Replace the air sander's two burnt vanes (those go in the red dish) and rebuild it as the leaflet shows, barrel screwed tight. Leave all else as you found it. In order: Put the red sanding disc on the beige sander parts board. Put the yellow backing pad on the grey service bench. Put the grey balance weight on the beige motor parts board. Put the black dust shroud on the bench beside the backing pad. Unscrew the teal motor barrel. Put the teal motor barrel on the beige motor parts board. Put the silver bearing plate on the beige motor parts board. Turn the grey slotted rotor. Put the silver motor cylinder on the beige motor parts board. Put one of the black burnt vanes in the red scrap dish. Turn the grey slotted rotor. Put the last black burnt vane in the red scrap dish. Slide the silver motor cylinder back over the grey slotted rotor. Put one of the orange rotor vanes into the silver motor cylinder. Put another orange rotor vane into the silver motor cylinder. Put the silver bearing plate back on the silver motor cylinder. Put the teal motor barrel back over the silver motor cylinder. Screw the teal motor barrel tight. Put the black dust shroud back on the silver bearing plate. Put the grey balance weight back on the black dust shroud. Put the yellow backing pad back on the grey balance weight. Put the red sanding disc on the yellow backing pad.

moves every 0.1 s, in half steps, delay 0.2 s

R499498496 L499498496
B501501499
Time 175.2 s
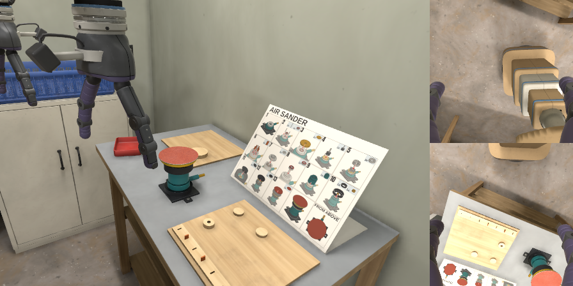C524 R461541340500600500418500557126t500426646i500574647e455477282 L385542401500600500582500443126t500575646i500426647e344480363

B505504497
B510509494
B516514491
L497500502 B521518488
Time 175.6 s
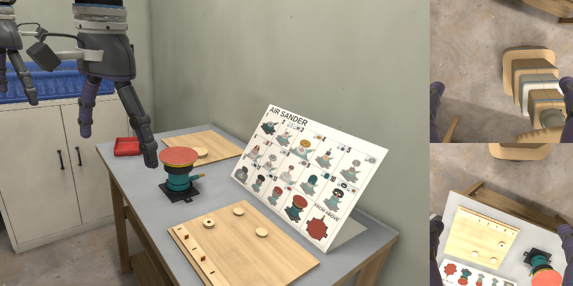C524 R461541341500600500418500558126t500426646i500574647e454477284 L386542403500600500582500442126t500575646i500426647e345480366

R497498502 B525522485
B529525482
B533528480
B537531478
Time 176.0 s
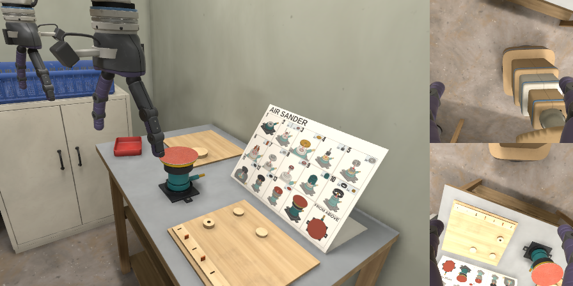C524 R462541352500600500421500561126t500426646i500574647e453477295 L390542417500600500579500439126t500575646i500426647e348480381

B541535476
B543537474
B545537473
B547539472
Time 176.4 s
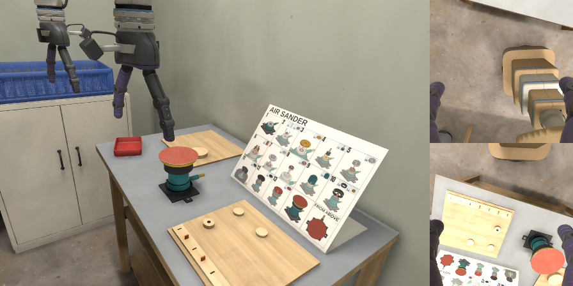C524 R465541368500600500425500567126t500426646i500574647e452478311 L398542438500600500575500433126t500575646i500426647e353480405

B547539472
B547539472
B547540472
B546539473
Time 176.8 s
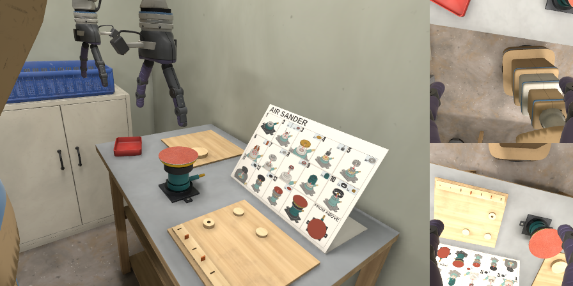C524 R471541389500600500432500573126t500426646i500574647e452477331 L411542464500600500568500427126t500575646i500426647e361480433

B544537474
B542536475
B539533477
B534529480
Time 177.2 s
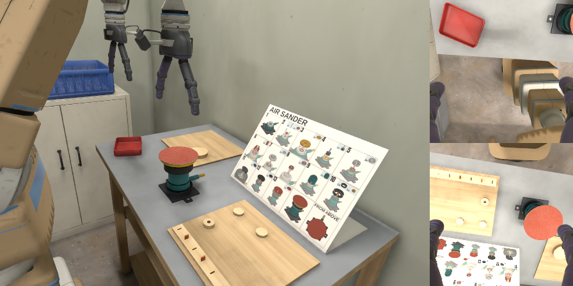C524 R477541404500600500437500578126t500426646i500574647e454477350 L422542484500600500563500422126t500575646i500426647e371479459

B531527481
B527523483
B523519486
B518515490
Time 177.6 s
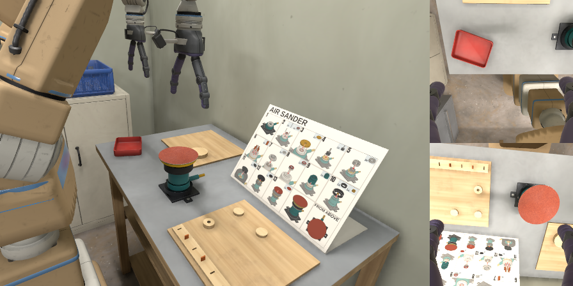C524 R482541416500600500442500581126t500426646i500574647e456477363 L431542499500600500558500419126t500575646i500426647e380479476

B513511493
B507506496
hold
hold
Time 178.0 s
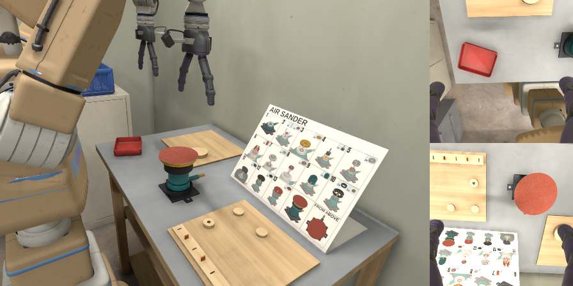C524 R485541421500600500444500583126t500426646i500574647e458477369 L436542505500600500556500417126t500575646i500426647e384479484

hold
hold
hold
E492510
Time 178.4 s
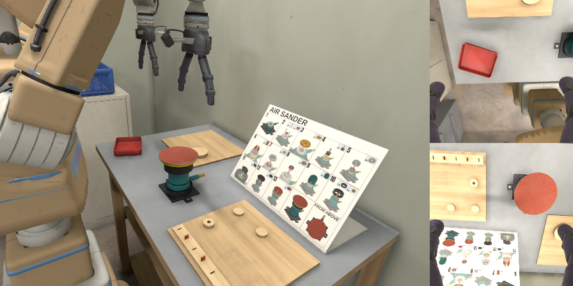C524 R485541421500600500444500583126t500426646i500574647e458477369 L436542505500600500556500417126t500575646i500426647e384480484

E479524
E471534
E476528
hold
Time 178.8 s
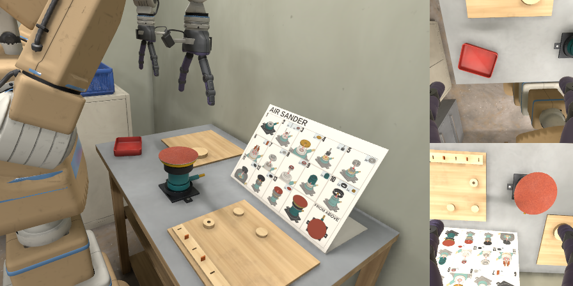C524 R485541421500600500444500583126t500426646i500574647e458477369 L436542505500600500556500417126t500575646i500426647e384479484

hold
hold
hold
hold
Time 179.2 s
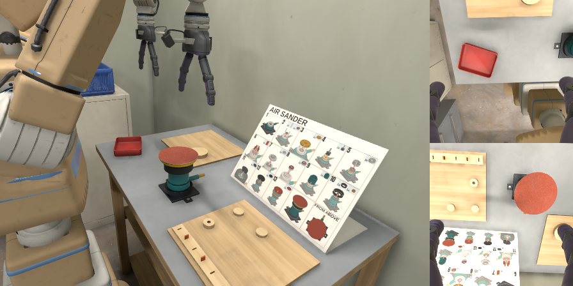C524 R485541421500600500444500583126t500426646i500574647e458477369 L436542505500600500556500417126t500575646i500426647e384480484

hold
R504496488500490500500t500504500i500496500 L506498480499490502500
R508496480500478500500t500512500i500488500 L519498460498478504500e527504469
R512496477500474500500 L532496435495464506500e540504449
R512496477500474500500t500510499i500489499 L541496418492452507500e549510440
R512496477500474500500t500507500i500490500 L546498411490446506500e545514445
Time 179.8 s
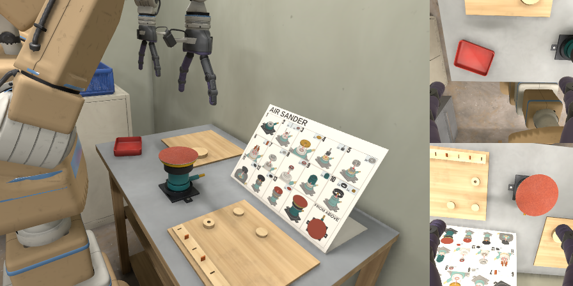C524 R486541419500600500435500576116t500433647i500566647e458476367 L439542500498600498565500424126t500575646i500426647e389480478

R512496477500474500500t500506500i500489500 L546500411490446506500e537516456
R511496479501472498500t500505500i500488500 L545502411488444505500e533518468
R511498479501474498500t500506500i500489500e513500489 L545506411486444504500e531520480
R510500481500474500500t500507500i500489500 L544510412487444502500e530522491
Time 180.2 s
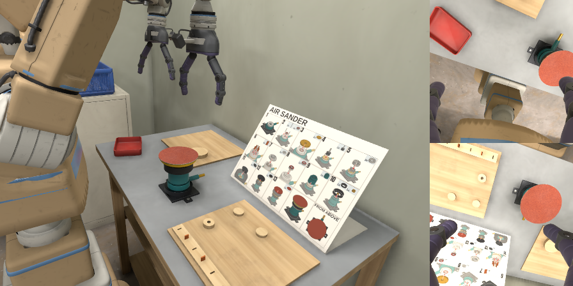C524 R489540414500600500422500562094t500443646i500553647e458475362 L449542481495599491589501455126t500575646i500426647e397482467

R510502481500474500500t500508500i500488500 L545512415487446500500e525522500
R510504481500474500500t500508500i500488500 L543520414487444500500e523524512
R508506481500474500500t500508500i500495500e515506492 L539528417488446498500e521526525
R508508481500474500500t500508500i500495500 L539540421487444495500e520532544
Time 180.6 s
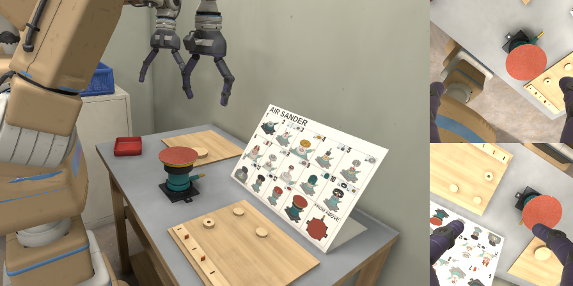C524 R492541410500600500411500546072t500451646i500540647e460475359 L460545462498598481600501494126t500575646i500426647e402487466

R508512484500474500500t500508500i500496500 L536552431487444495500e518538559
R507514488498474499500t500502500i500498500e520508492 L526560446488448493500e516542569
R505516487498474499500t500510498i500483496 L518564462489452492500
R504516488500474500500t500505500i500499500 L508554480490462493500
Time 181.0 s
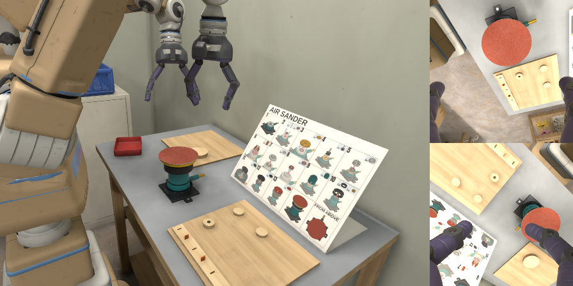C524 R495544407500600500404500527056t500461646i500533647e464476356 L468555446508596474594501535126t500575646i500426647e406494476

R503518490500474500500t500505500 L502536492492476494500
R502518492500474500500e522512493 L497516496496488495500
R502518492501474498500e523514494 L496504500
R502520492501474498500
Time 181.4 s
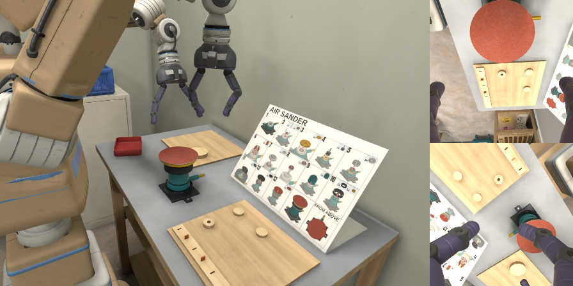C524 R496548404500600500400500508046t500467646i500530647e468477353 L471566441519594472583500556126t500575646i500426647e407501486

R501520494500474500500
R498520495500474500500e522514500
R497522496500474500500
R499520497500474500500
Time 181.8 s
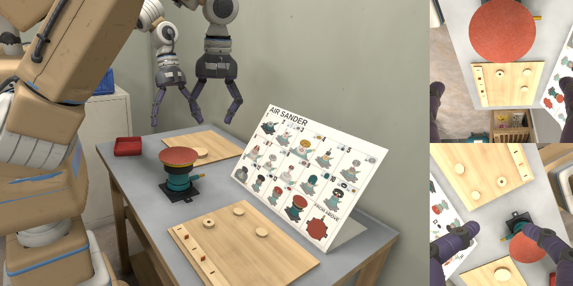C524 R497553403500600500401500487048t500467646i500532647e472480351 L471566441520594472582500557126t500575646i500426647e407502486

R499520497500474500500
R499520497500474500500
R497522496501474498500e522516500
R496522498501474498500e522518500
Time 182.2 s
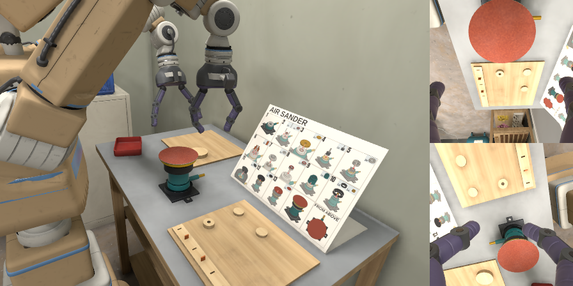C524 R498558402500600500405500469048t500467646i500532647e475481350 L471566441520594472582500557126t500575646i500426647e407502486

R498520499500474500500e516512504
R497520501500474500500
R496518500500478500500
R496508500500488500500
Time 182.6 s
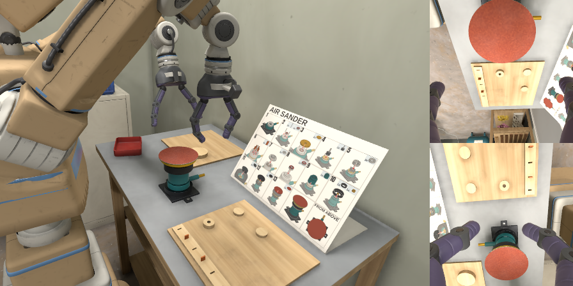C524 R498563402500600500413500450048t500467646i500532647e478484349 L471566441520594472582500557126t500575646i500426647e407501486

hold
hold
hold
hold
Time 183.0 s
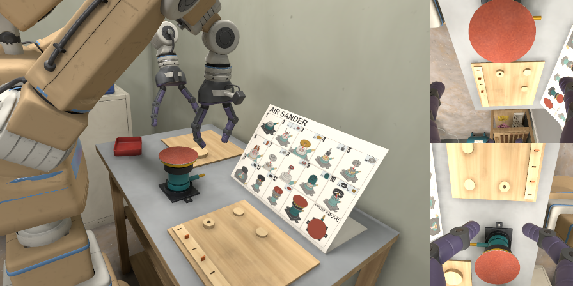C524 R498565402500600500417500444048t500467646i500532647e479484349 L471566441520594472582500557126t500575646i500426647e407501486

hold
R496496500 L495496502
hold
R496496500
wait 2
R497502501 L496502500
R497514501e516532504 L496514500e508524497
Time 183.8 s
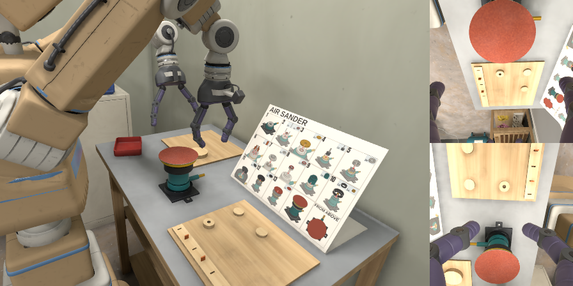C524 R498565402500600500417500444048t500467646i500532647e479484349 L471566442520594472582500557126t500575646i500426647e407501486

R496530500e527560505 L497532501e512548499
R497546501e531574505 L497546501e512562502
R497552501e533574506 L498552499e513562505
R496548500e529570506 L496548500500500500500e512558504
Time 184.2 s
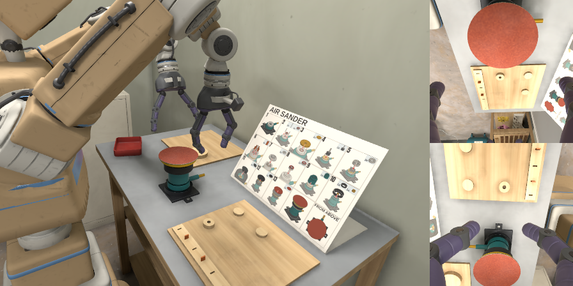C524 R498571402500600500417500444048t500467646i500532647e483494349 L471573442519594472582500557126t500575646i500426647e408510487

R496540500e519560508 L496540500e509552500
R496538500e512554507 L496536500e509550500
R496538500e508548506 L496538500e509552500
R498528499e502538505 L496528500e508546497
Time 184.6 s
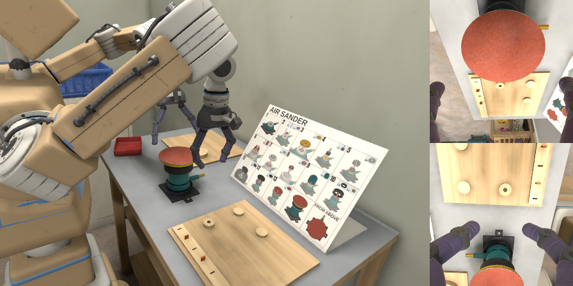C524 R498583402500600500417500444048t500467646i500532647e488508349 L471584442519594472582500557126t500575646i500426647e410522488

R498512499e497524505 L496514500e507532495
Le505514496
hold
R496498500
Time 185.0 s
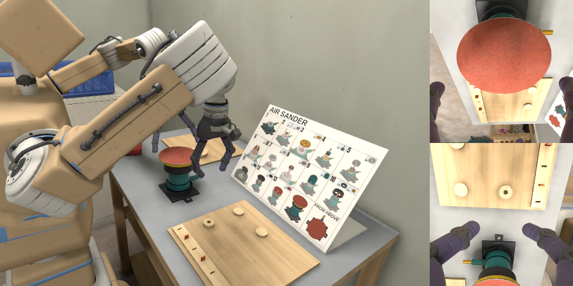C524 R498586402500600500417500444048t500467646i500532647e488513349 L470587442519594472582500557126t500575646i500426647e411528488

hold
hold
L499504502
L502510505
L502522505e500504504
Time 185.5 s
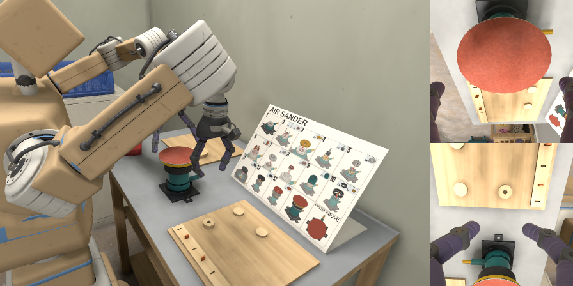C524 R498586402500600500417500444048t500467646i500532647e488513349 L471587442519594472582500557126t500575646i500426647e411528488

L500536504e497504510
L496538503e499508511
L496530500e503512508
L496516500
